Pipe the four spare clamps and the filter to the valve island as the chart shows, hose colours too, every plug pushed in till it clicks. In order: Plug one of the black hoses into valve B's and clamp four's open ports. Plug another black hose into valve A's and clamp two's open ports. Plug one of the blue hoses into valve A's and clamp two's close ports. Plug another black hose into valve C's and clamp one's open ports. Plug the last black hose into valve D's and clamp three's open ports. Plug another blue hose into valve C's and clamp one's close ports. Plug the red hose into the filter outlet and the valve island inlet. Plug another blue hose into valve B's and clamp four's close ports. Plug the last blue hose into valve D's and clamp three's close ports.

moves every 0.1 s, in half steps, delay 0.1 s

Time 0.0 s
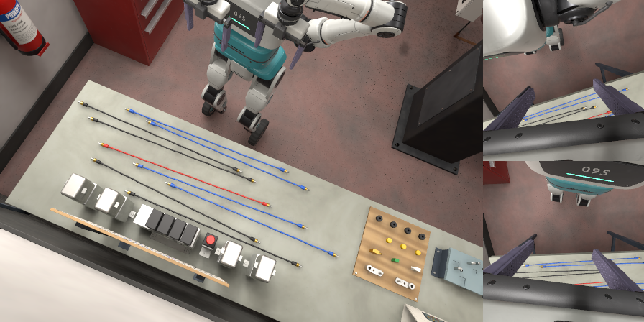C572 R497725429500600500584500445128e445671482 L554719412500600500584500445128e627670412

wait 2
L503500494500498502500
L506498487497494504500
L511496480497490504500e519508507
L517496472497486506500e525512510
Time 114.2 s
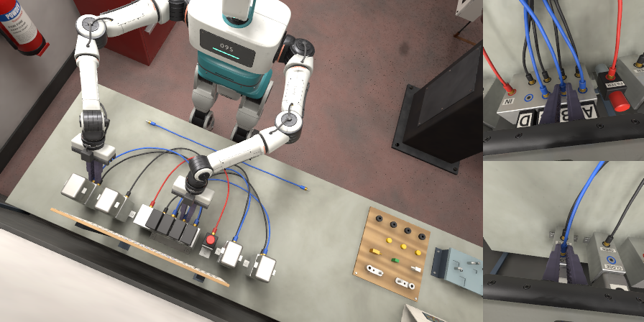C572 R401786318481587455592500462012e405720423 L482786284480588456591500459013e562720347

hold
R500498502500500500510 L500500500500500500510
R502498502500500500509 L502500500500500500509
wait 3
R498502500
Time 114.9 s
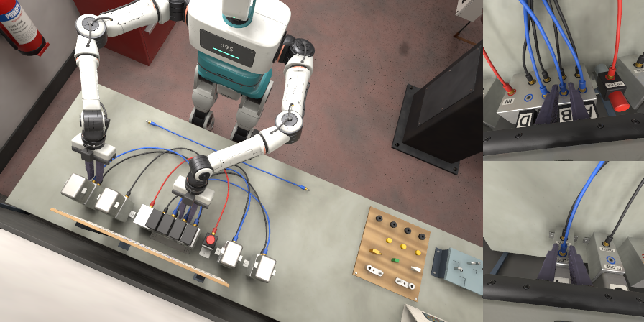C572 R401785318481587455592500462021e405720423 L482786284480588456591500459022e562720347

R503486509 L503484509
R512458526e487472528 L512454526
R521438548500504500500e481462541 L527438545500496500500
R530444566500510500500e480462547 L546444556500490500500
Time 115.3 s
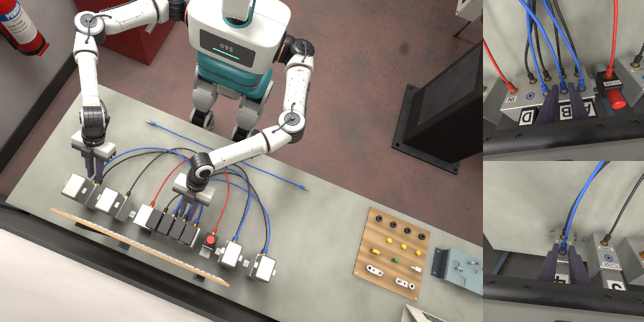C572 R402779322481587454592500462021e402715428 L484779288480587456592500460022e568715347

R532464566500518500500 L565466549500482500500
R531490556502528500500 L584490534500472500500
R529506547502534500500 L591506523502466498500
R527514543502536500500 L592512517502464498500
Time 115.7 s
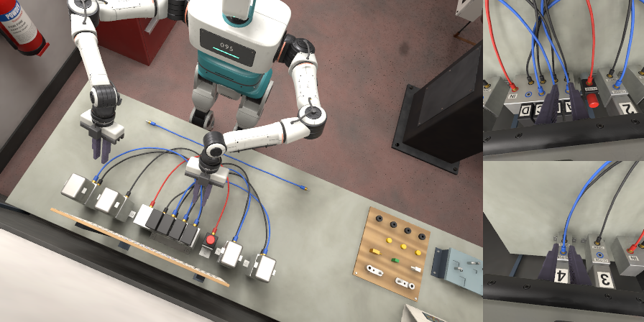C572 R409773335473587458585500447021e401710434 L499773298488587452597500475022e582709348

R527514543502536498500 L592514517502462498500
R527512543500534498500 L592514517500462498500
R527512543500534500500 L590514517500464500500
R527512545502536500500 L590514517500464500500
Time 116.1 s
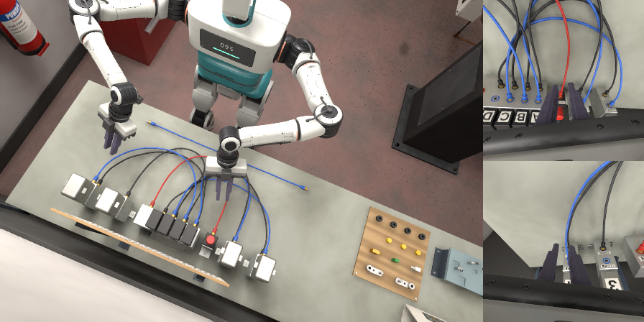C572 R415776345464587466567500426021e402708432 L519776302501587451600500503022e593709349

R527512543502536500500 L592512517500464498500
R529514543500534500500e515490480 L592512519502464498500
R529514545500534500500 L590512519502464498500
R529512545502536500500 L590512519500464498500e544500515
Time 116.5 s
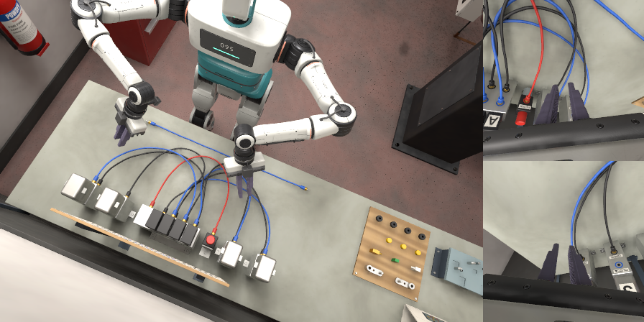C572 R421779355455587477545500411021e405706428 L540779306515587453595500530022e604710352

R529512543502536500500 L590512519500464498500
R529512543500534500500 L590512519500464498500
R529512543500534498500 L590512519500464500500
R529512545500536498500 L590512521500464500500
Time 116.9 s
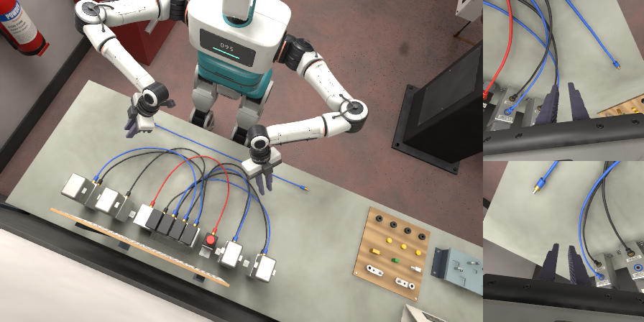C572 R428781365451587490520500402021e409707423 L560781310527587458584500555022e615712356

R531512546500536500500 L590512521500464498500
R531512544502534500500 L588512520500464498500
R531512544502534500500e519494481 L588512520500464498500
R531514544500536500500e521482485 L588514520500464498500
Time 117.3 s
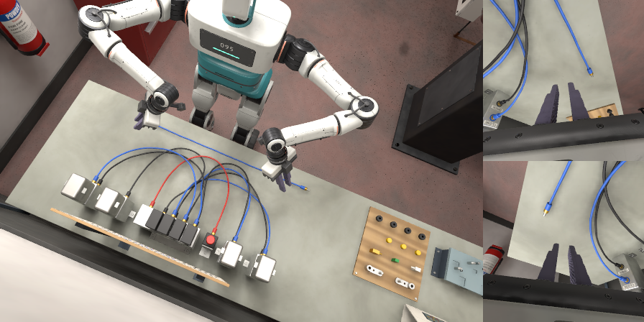C572 R434784375450587504493500400021e412707419 L579784315538587467565500576022e626716362

R531522544500536500500e519490485 L586522520500466500500
R530538541500534500500e513510482 L582536519500468500500
R523554532500524498500e507526481 L562552516500474498500
R512564516500512498500 L529564507
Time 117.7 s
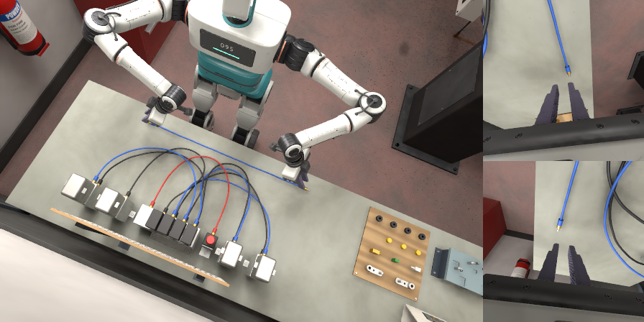C572 R441790384452586516468500405021e416708415 L598790320545587478544500590022e634721369

R501554504 L506554501500496500500
R500526500 L500524500
R500504500
L500500502500502500500
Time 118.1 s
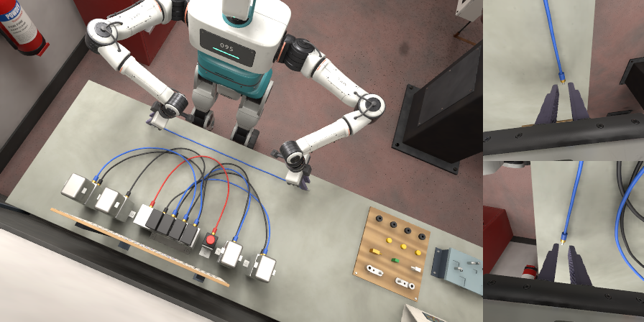C572 R442799386453587518464500407021e416712413 L600799320546587480540500591022e634723368

hold
R500510500 L500512498
R500530502500502500500 L505530497502496500500
R498542502 L504542499
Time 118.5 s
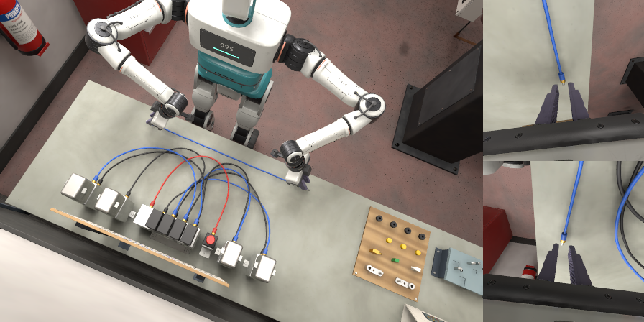C572 R441801386454587518464500407021e416714412 L600801320546587480541500591022e633724367

R498542502502502500500 L502542498500498500500
R500530502 L500532500
R502514500 L500514500
hold
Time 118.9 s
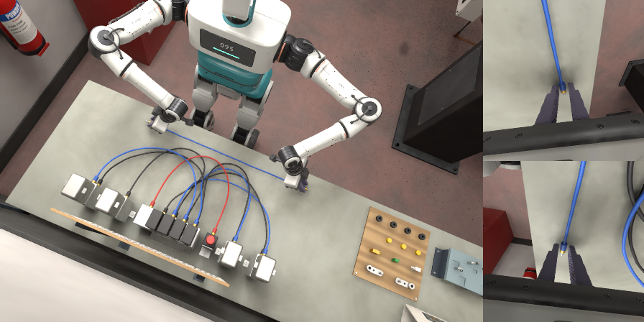C572 R441809386453586519463501407021e417717411 L601809320546587481539499592021e632725366

R500500500
hold
R500500500498500500479 L500500500500500500479
hold
hold
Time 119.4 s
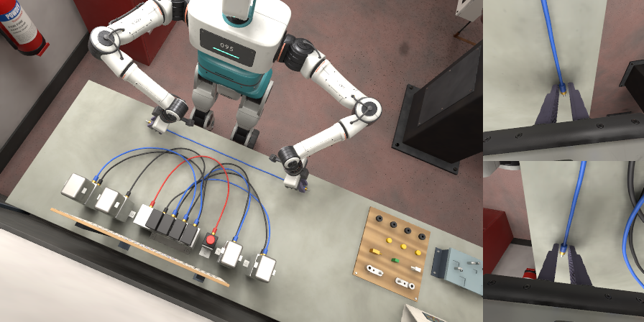C572 R441809386454587518463500407021e416717411 L601809320546587481539500592020e632725366

hold
hold
hold
R500482500 L498480500500502500500e500488502
R498452498500496500500 L494444499500506502500
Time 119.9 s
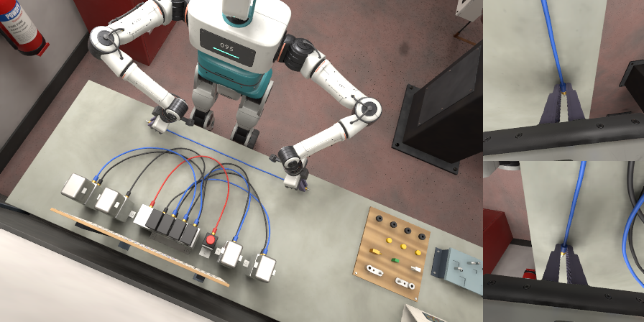C572 R441808386454587518463500407012e416717412 L601809320546587481539499592013e632724366

R499426494498488500500 L484414499500514502500
R498412489498480500500e494444523 L474400500500522502500
R496408485498474500500e493440529 L462398496499530504500
R497406483496472497500 L456400495499532506500
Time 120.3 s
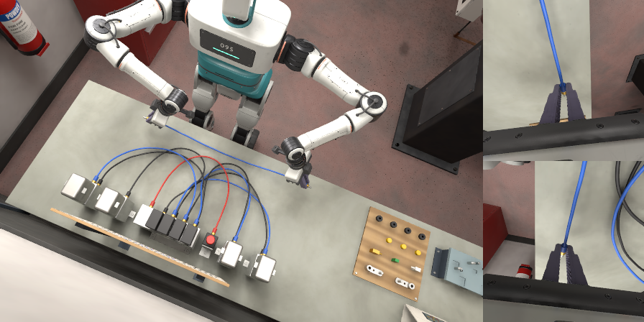C572 R441791384453587511474498403012e414705417 L596789319541588474552501586013e636719370

R497410479496472497500 L448406498497532504500
R496418473496470499500 L431416499497532504500
R497430469496468499500 L413432498499534506500
R496440463496468497500 L403444498499532506500
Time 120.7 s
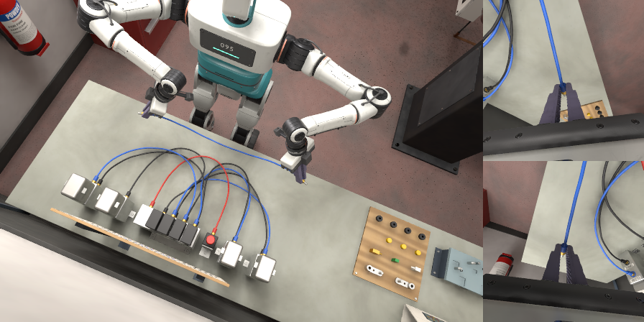C572 R441772379453588497497495400012e412697424 L582769319529588464571505570013e632713368

R495450459494468497500 L397458499499530506500e450460470
R495460455494468499500 L391470500499530506500e444460471
R496466453494468499500 L388478502497530506500e440466470
R496472451494468497500 L388480502497530506500e438472472
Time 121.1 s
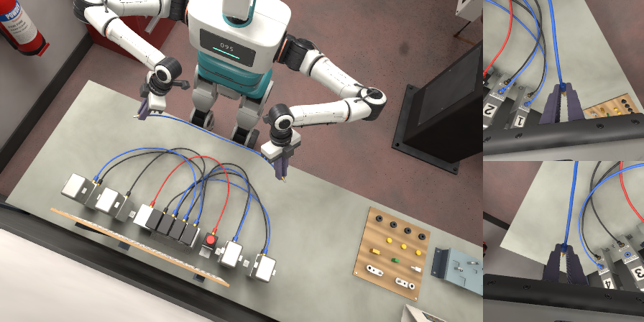C572 R440762370457589483522492403012e410695428 L559761319517589457586508551013e619705361

R496476451494468497500 L388482502499528506500e435476473
R494480450494468497500 L386482502499528506500e435478477
R496478449494468497500 L386480502499528506500
R496478449494468497500 L388480504499528506500
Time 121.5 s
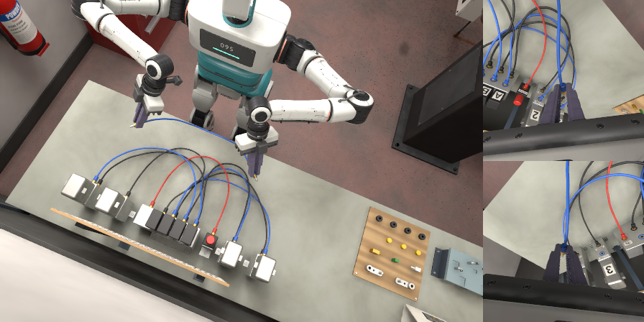C572 R439757358465589470545488411012e408697431 L534757319504589454594512531013e604699356

R496480449494468497500 L388482504497530508500
R498480449492468497500 L388482502497530508500
R498482449492468499500e493506507 L388480502499528506500
R494488448494468499500 L388482502499528506500
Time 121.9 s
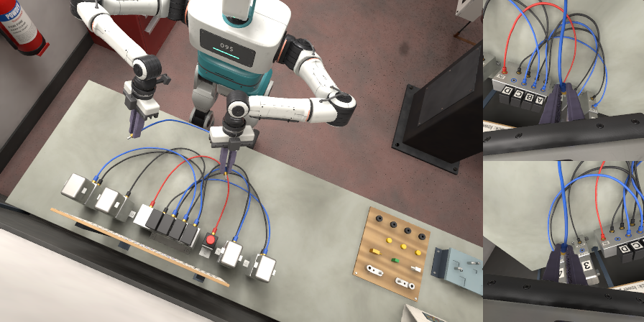C572 R438752347476588459565483426012e406699432 L509752320490588454598516510013e588698352

R493502446494468497500 L387490500497530506500
R491518442494468497500 L388500494497532508500e434506497
R489536442494470497500 L395520485497530508500
R487556443494474497500 L409546473497528508500
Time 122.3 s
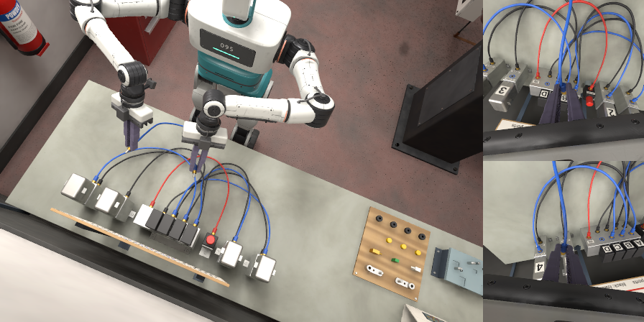C572 R436754335488587451581480444012e404705430 L484751319477587457597519487013e573700351

R484572447494478499500 L431568462497526506500
R485582453496482499500 L454584456499522506500
R485582455498486500500 L472592451499518504500
R485580453498490500500 L478594448497514504500
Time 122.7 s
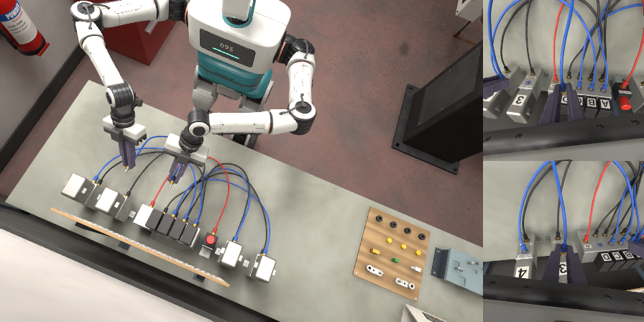C572 R433770323498585448588477458012e404715426 L470767311466586462592523469013e566712348

R483572455498494500500e513532472 L480588448497510504500
R482558459 L482572448
R488536472 L488548462
R496516487 L497522481500500500500
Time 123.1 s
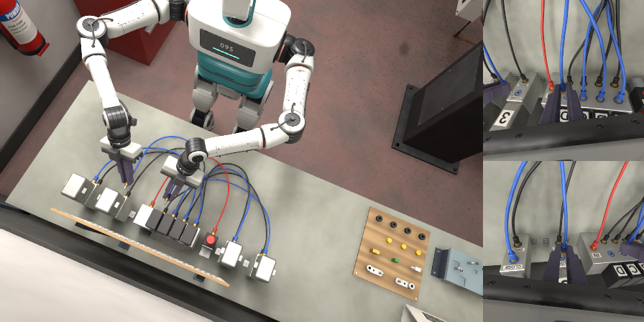C572 R430784314500585448590477462012e407722420 L465784300462585464590524463013e561722347

hold
R502500502
hold
hold
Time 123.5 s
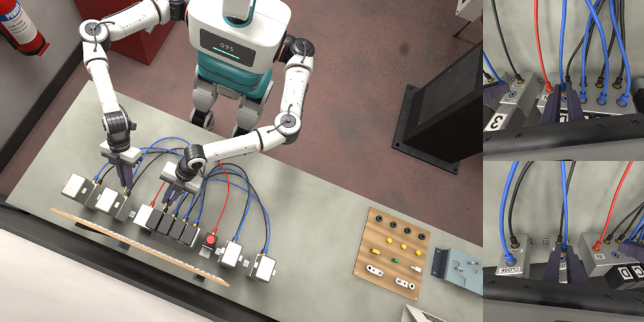C572 R429785313500585447590477462012e407722420 L465786298462585463590524463013e561722347

R497498493500498500500 L497500493498502500500
R494498487498498500500 L494500485
R496500485 L493502483498502500500
R494500485 L492502485
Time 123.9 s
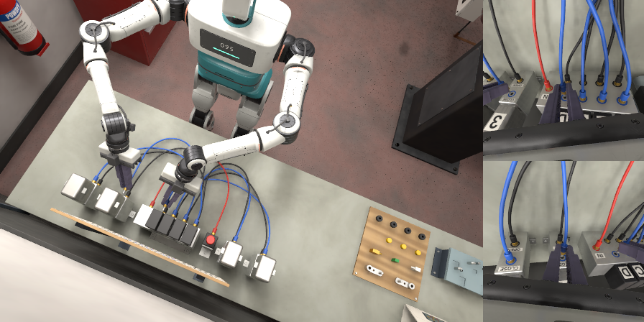C572 R429785311500585447590476463012e408722419 L464786296462585463589523462013e560723348

R493498483 L493500483
R491498480 L491498480
R488498474498500500500 L490500472
R485498469 L487500469
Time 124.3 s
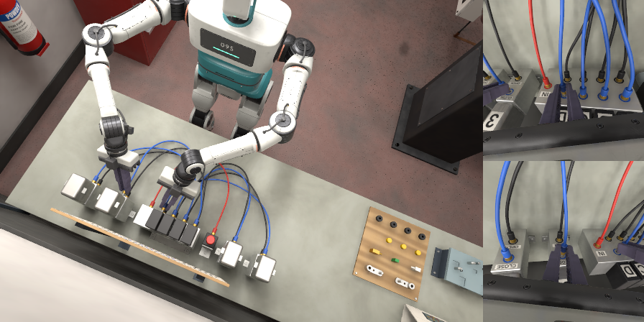C572 R428785308501585448590476463012e411723416 L463786294462585464589523461013e556724349

R485498467 L485500465
R482498463 L484500461
R485498469 L487500467493498505500
R487498469
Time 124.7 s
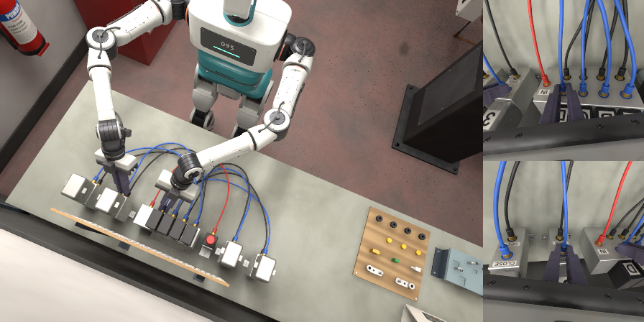C572 R427785307502586449590477463012e413724414 L462786292464587466590522462013e552725350

R489498478 L492500476
R494498487 L496500487
R497498495 L499500494
R500498502 L500500500
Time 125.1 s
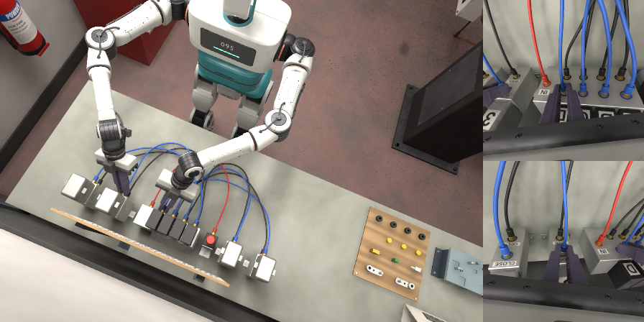C572 R427785307501585448590476463012e411724415 L462786292463585464590523462013e556724348

R500498502 L502500500
hold
hold
R500498502500500500510 L502498500500500500510
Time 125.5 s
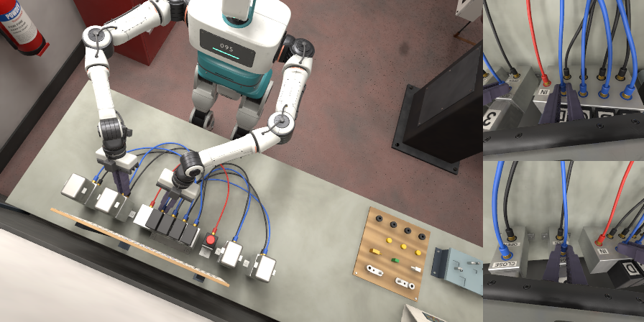C572 R427786307501585447590476464012e410724416 L462786292462584463589523461013e557724348

R500498502500500500509 L502498500500500500509
hold
hold
hold
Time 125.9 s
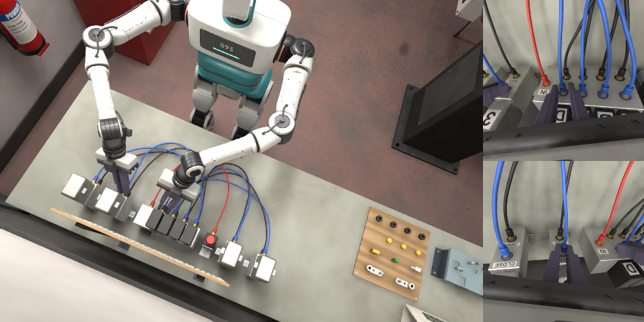C572 R427785307501584447590476464021e410724416 L463786292462584463589524461022e557724348

hold
R499496504 L502496502
R501472520 L514472514
R499444540 L530444527
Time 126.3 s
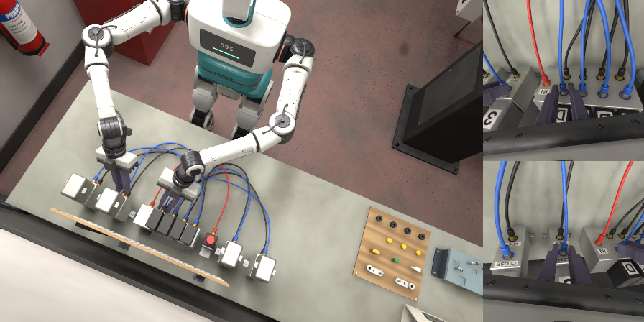C572 R427783309501585447590476463021e409722418 L464783294462584463589524461022e559723348

R498428561 L544428540
R499428571 L551428547
R498430573 L555430549
R498432573 L555432549
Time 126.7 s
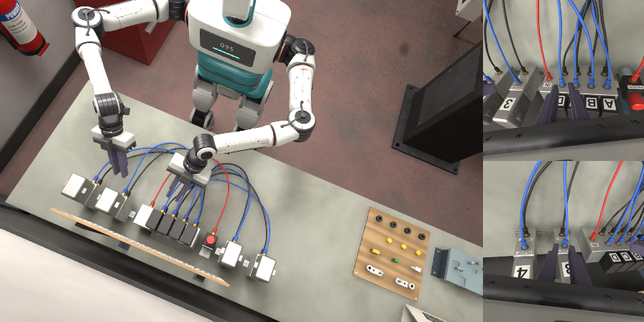C572 R426767323501584446590476464021e401715431 L474767303461584462589524461022e573713347

R498438564e481470554 L547440544
R498450552 L539452537e539468508
R499474530 L523474520
L507492505
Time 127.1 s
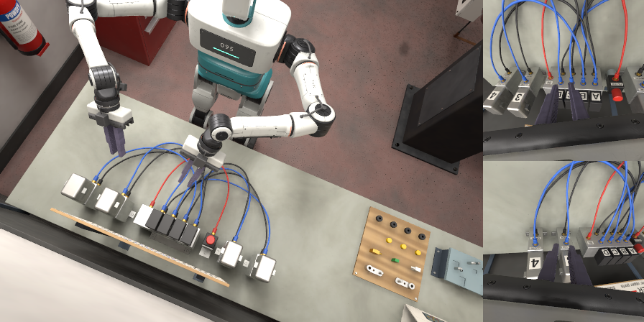C572 R426756335501584446590476464021e398710440 L483757311461584462589524461022e583706348

hold
hold
hold
hold
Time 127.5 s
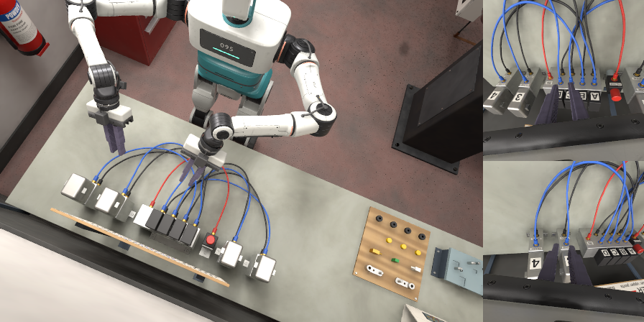C572 R426756335501584446590476464021e398710440 L483757311462584463589523461022e582706348

hold
hold
hold
hold
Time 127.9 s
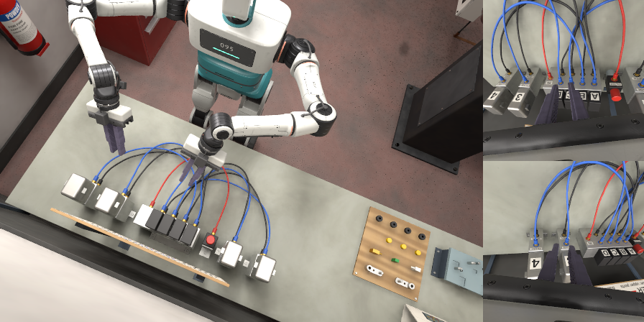C572 R426756335501585447590476463021e398710440 L483757311462584463589523461022e582706348

hold
hold
hold
hold
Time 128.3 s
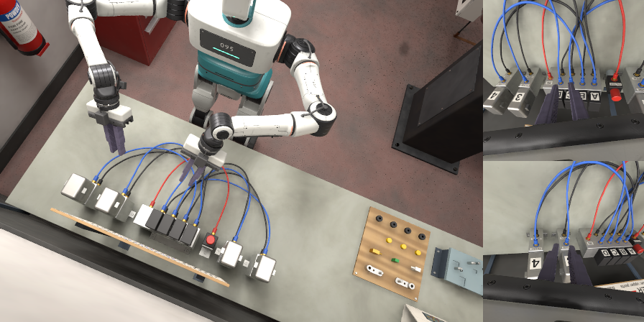C572 R426757335501585447590476463021e398710440 L483757311462584463589523461022e582706348

done
